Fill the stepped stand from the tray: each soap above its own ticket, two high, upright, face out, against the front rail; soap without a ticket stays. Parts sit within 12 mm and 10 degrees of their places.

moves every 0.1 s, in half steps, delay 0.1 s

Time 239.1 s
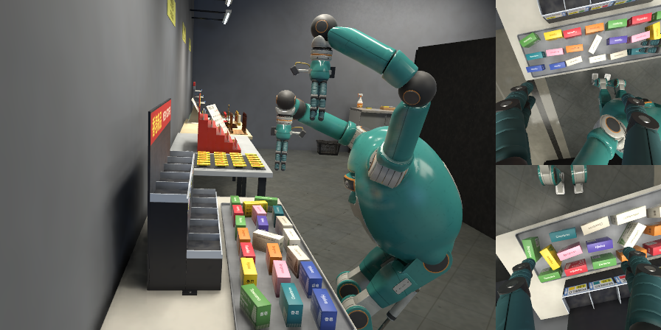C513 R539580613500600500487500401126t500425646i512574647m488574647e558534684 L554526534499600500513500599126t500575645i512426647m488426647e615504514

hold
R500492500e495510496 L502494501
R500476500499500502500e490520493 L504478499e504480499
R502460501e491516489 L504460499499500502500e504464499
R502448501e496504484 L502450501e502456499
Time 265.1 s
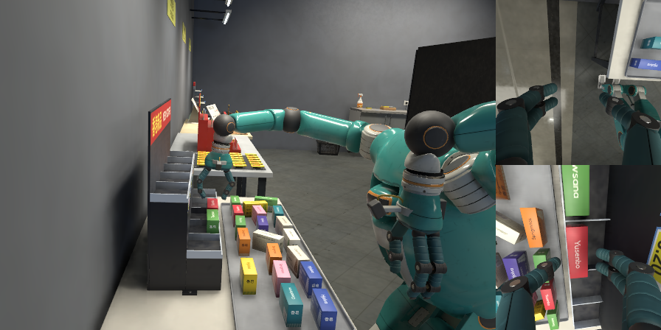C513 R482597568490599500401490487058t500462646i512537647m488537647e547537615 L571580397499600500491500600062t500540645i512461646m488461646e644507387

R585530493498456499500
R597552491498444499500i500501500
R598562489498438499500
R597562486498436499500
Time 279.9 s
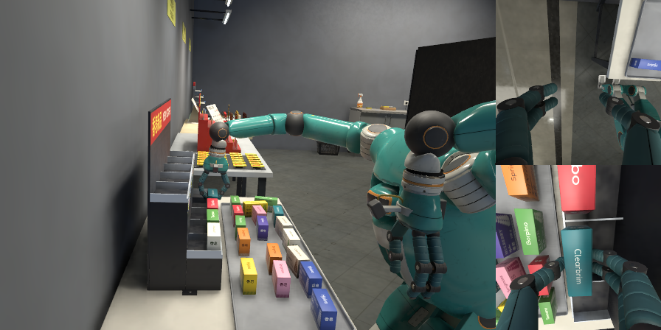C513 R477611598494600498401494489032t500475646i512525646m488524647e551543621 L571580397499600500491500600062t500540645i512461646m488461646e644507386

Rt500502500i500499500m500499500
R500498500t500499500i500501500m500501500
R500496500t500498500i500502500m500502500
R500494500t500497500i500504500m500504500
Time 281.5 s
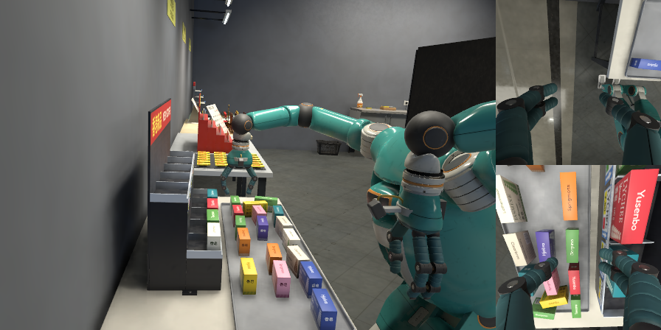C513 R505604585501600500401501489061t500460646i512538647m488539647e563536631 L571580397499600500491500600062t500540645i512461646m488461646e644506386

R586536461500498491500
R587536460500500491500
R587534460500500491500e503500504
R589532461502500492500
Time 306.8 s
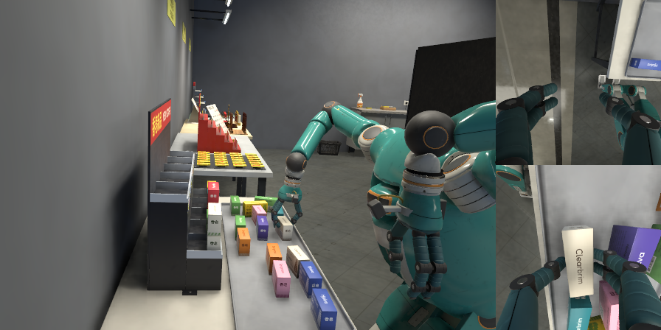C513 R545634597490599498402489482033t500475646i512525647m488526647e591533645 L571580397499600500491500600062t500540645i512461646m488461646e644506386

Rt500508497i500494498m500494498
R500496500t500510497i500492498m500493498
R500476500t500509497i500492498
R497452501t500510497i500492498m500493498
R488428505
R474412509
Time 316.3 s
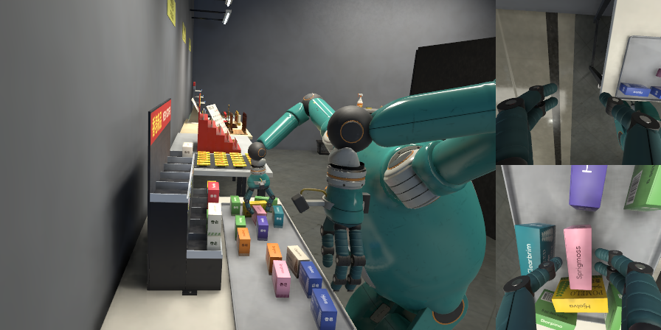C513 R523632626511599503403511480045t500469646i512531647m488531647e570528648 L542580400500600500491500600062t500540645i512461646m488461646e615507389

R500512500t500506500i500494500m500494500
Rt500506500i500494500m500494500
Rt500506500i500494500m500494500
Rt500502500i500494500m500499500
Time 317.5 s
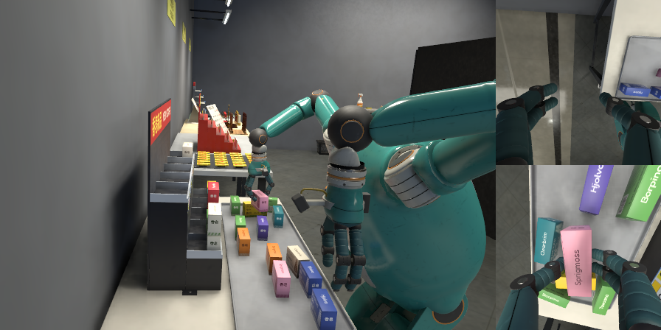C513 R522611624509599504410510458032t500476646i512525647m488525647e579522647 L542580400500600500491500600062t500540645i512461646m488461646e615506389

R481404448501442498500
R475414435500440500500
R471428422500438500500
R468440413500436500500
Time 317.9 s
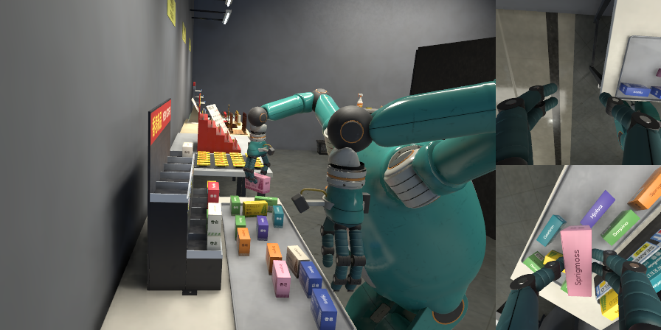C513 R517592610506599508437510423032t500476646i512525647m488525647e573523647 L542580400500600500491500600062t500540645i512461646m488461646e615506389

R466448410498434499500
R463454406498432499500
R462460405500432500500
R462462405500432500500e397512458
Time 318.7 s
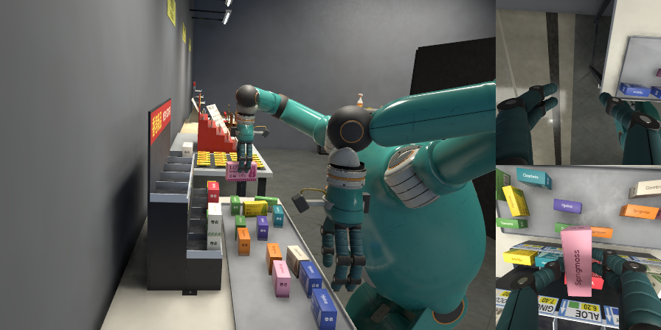C513 R500575569497599510535511407032t500476646i512525647m488525647e531530630 L542580400500600500491500600062t500540645i512461646m488461646e615506389

R457472402497432501500e429496423
R458474403500434500500e440484423
R457476402500432500500e448480418
R454478403499434502500e453488416
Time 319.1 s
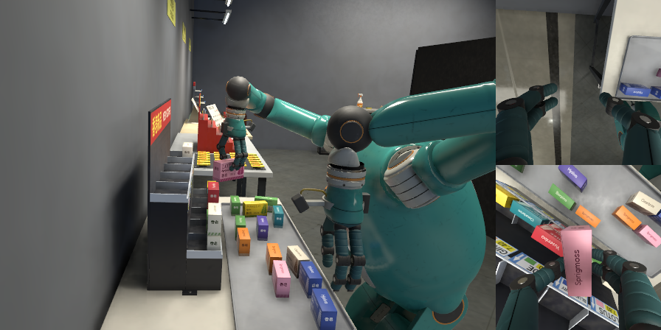C513 R490569547493599507577510437032t500476646i512525647m488525647e517528612 L542580400500600500491500600062t500540645i512461646m488461646e615507389

R451478404499436502500e458492412
R451480404500438500500e468480413
R448480402499440502500e476474408
R444484404499444502500
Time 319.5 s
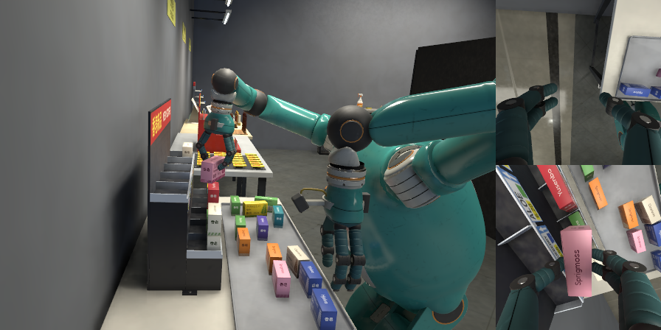C513 R478565526491600503597510478031t500476646i512525647m488525647e509524592 L542580400500600500491500600062t500540645i512461646m488461646e615506389

R438484410499448502500
R435492420497456501500
R439498445497474501500
R448504471
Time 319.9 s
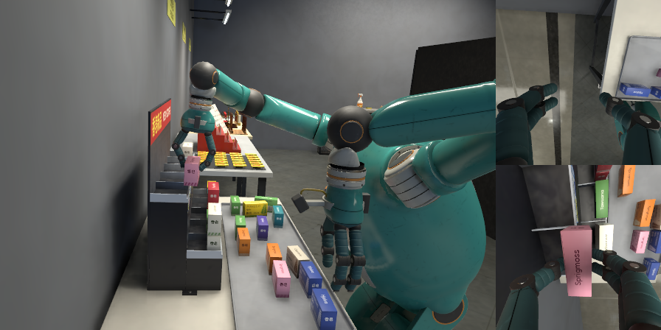C513 R465563509491600499599509509031t500476646i512525647m488525647e506524572 L542580400500600500491500600062t500540645i512461646m488461646e615506389

R469506490
hold
hold
hold
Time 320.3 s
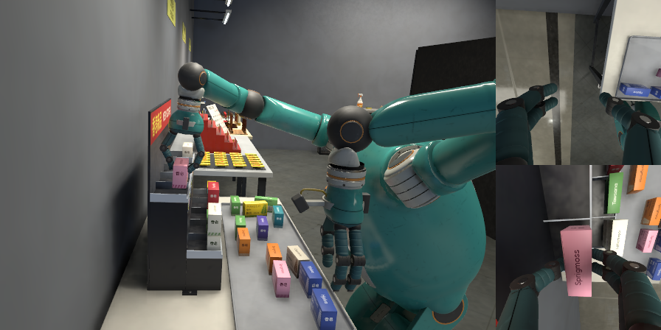C513 R461564508490600499599510509031t500476646i512525647m488525647e506525569 L542580400500600500491500600062t500540645i512461646m488461646e615506389

R496514503500500500500t500507498i500493498m500493498
R494528503t500506498i500494498m500494498
R496534503501500498500
R502530501t500505499i500495499m500495499
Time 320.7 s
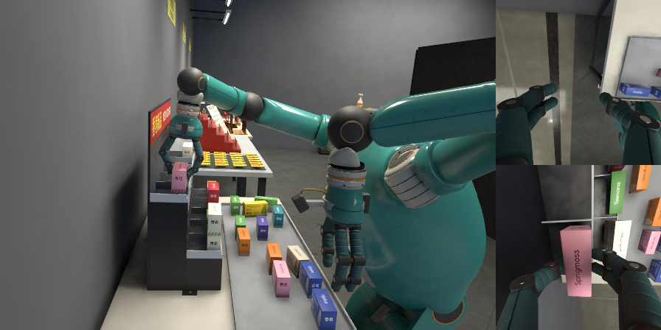C513 R460568508491600499599509510032t500475646i512525647m488524646e505528569 L542580400500600500491500600062t500540645i512461646m488461646e615506389

R504524500m500496499
R502516501i500496499
hold
hold
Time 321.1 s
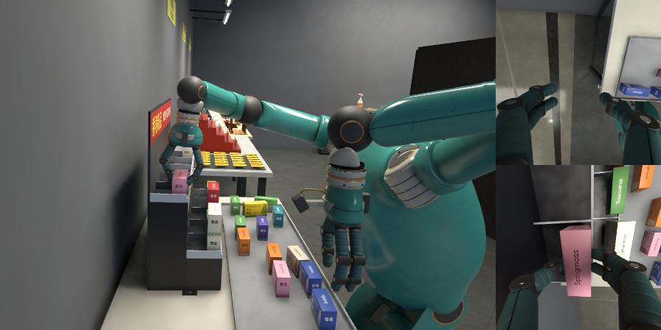C513 R461572508491600499599509510032t500475646i512525647m488525646e505530570 L542580400500600500491500600062t500540645i512461646m488461646e615506389

hold
Rt500503499i500498499m500498499
R500498500t500499500i500499500m500499500
Rt500498500i500501500m500501500
R500494500t500497500i500503500m500503500e503488502
R500476500t500497500i500504500m500504500
R502456501t500492500i500508500m500508500
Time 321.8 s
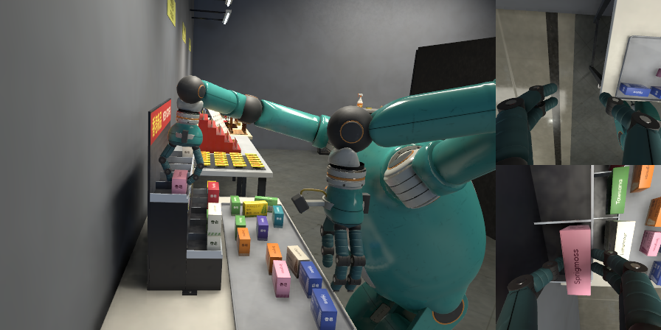C513 R461570508491600499599509509038t500472646i512527647m488527647e505528570 L542580400500600500491500600062t500540645i512461646m488461646e615507389

R507440499t500487500i500512500m500512500
R514432499t500489500
R538456498501500498500
R562488496500500496500
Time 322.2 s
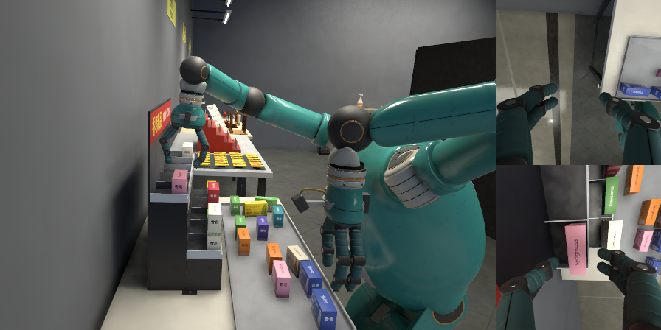C513 R465558508491600499599509510060t500460646i512538647m488538647e507522569 L542580400500600500491500600062t500540645i512461646m488461646e615506389

R581522495500502496500
R591544494501502494500e496516535
R591560494501502494500e495522529
R586566494499502493500e494524522
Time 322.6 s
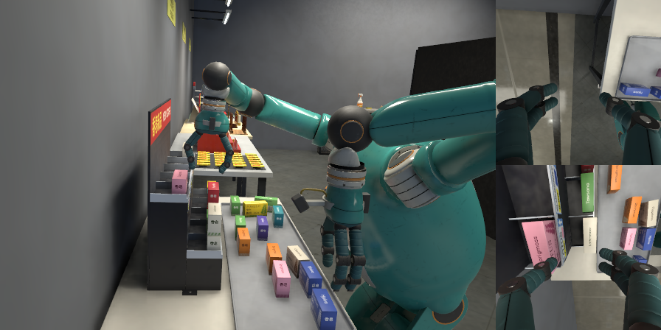C513 R483566506494600500599506508062t500460646i512539647m488539647e506525576 L542580400500600500491500600062t500540645i512461646m488461646e615506389

R584572494500502491500
R579572494500502491500
R576576492500502491500
R573578493500502491500
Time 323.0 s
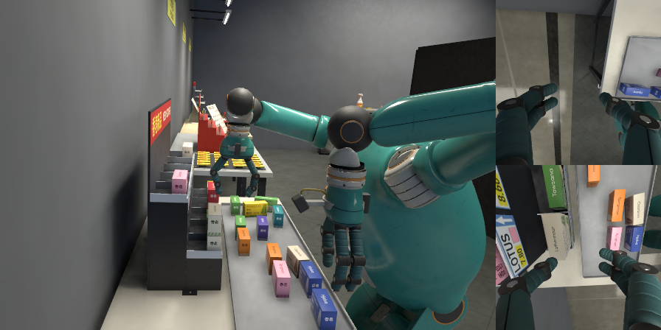C513 R501582505500600500600500507062t500460646i512539647m488539647e504533578 L542580400500600500491500600062t500540645i512461646m488461646e615506389

R570582494500502491500
R570584494500502491500e493542492
R568582493499502493500e495540488
R568582493499502493500
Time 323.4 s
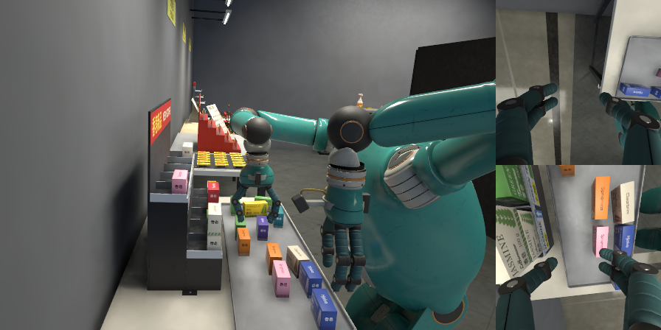C513 R517600503505600500600494505062t500460646i512539647m488539647e503542577 L542580400500600500491500600062t500540645i512461646m488461646e615507389

R568580493499502493500
R566578493501500494500
R557564493500500496500
R544546495
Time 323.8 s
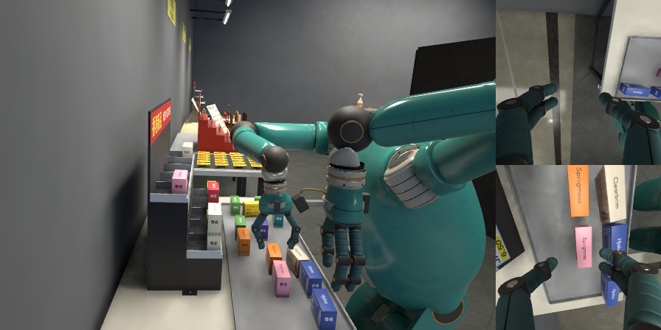C513 R531617501510600501599490504062t500460646i512539647m488539647e503553572 L542580400500600500491500600062t500540645i512461646m488461646e615506389

R524524498499500497500
R507508499
hold
hold
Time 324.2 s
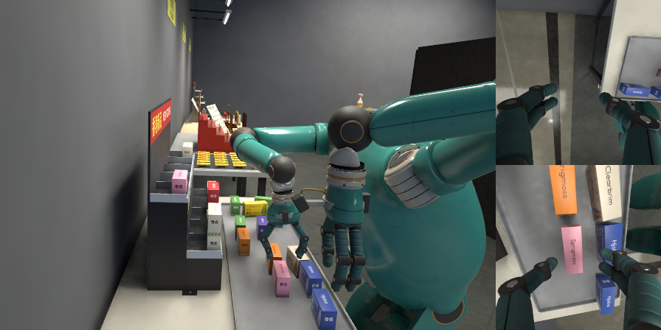C513 R534620501511599500599489504062t500460646i512539647m488539647e503556571 L542580400500600500491500600062t500540645i512461646m488461646e615506389

R494516499t500504500i500496500m500496500
R489534499t500505500i500495500m500495500
R491546500i500495500
R494548499499500502500t500505500i500495500m500495500
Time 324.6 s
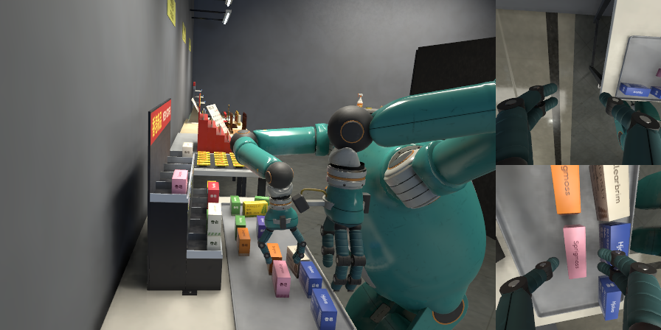C513 R532626501511599501599489504054t500464646i512535647m488535647e503559571 L542580400500600500491500600062t500540645i512461646m488461646e615506389

R498542499t500506500i500495500m500495500
R500530500t500506500i500495500m500495500
R500520500t500506500i500495500m500495500
R500512500t500506500i500495500m500495500
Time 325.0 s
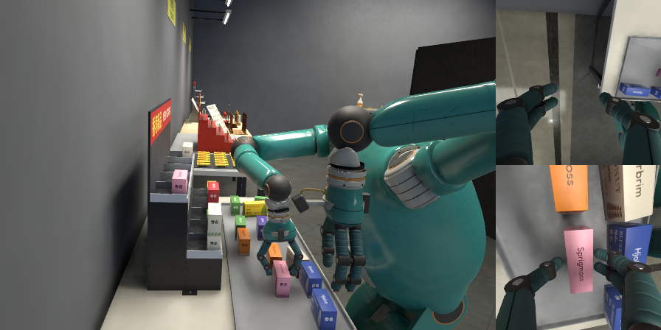C513 R532634501510599500599490504043t500470646i512530647m488530647e504564571 L542580400500600500491500600062t500540645i512461646m488461646e615506389

Rt500506500i500495500m500495500
R500502500t500507500i500495500m500495500
Rt500506500i500494500m500495500
Rt500502499i500499500m500499500
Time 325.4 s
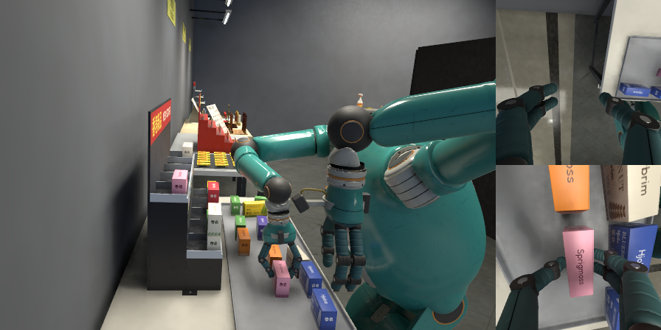C513 R532634501510599500599490504033t500476647i512526647m488526647e504564571 L542580400500600500491500600062t500540645i512461646m488461646e615506389

R500496500t500505498i500497499m500497499
R500474500t500508497i500494498m500494498
R498448499500506500500t500510497i500492498m500493498e494462503
R495420502500526500500i500493498
R492400502502548501500t500510497i500493498
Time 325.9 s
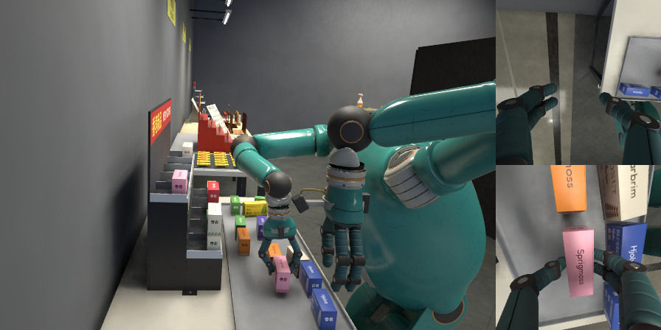C513 R532626501510599500599490500032t500476646i512525647m488525646e503557572 L542580400500600500491500600062t500540645i512461646m488461646e615506389

R482394504503564499500m500493498
R474396506501574498500
R462402506500578500500
R452410507500580500500e506438531
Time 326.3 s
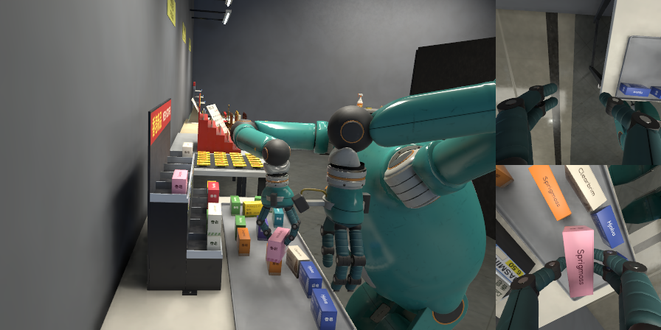C513 R527604502509599495587490452031t500476646i512525647m488525646e503544577 L542580400500600500491500600062t500540645i512461646m488461646e615506389

R442420509501582498500e508442530
R437428510501582498500e510448531
R436430512500582500500
R438430513500582500500
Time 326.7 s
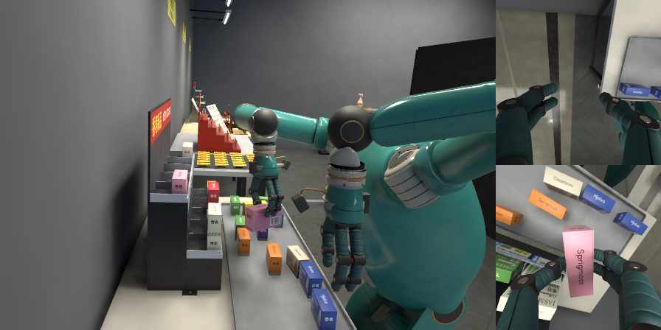C513 R514586504505599491543490410031t500476646i512525647m488525646e505533584 L542580400500600500491500600062t500540645i512461646m488461646e615506389

R441426515502582501500
R443424516502584501500
R446424515500584500500e516448509
R445424517500584500500e520444502
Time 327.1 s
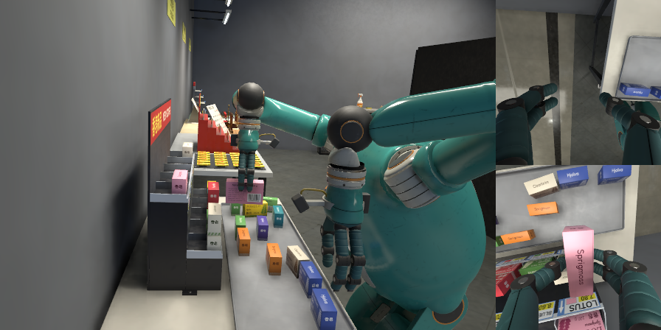C513 R501570507498600490482490402031t500476646i512525647m488525646e508522586 L542580400500600500491500600062t500540645i512461646m488461646e615506389

R441424515500582500500
R433430513502582501500
R421444506502580501500
R409460499500578500500
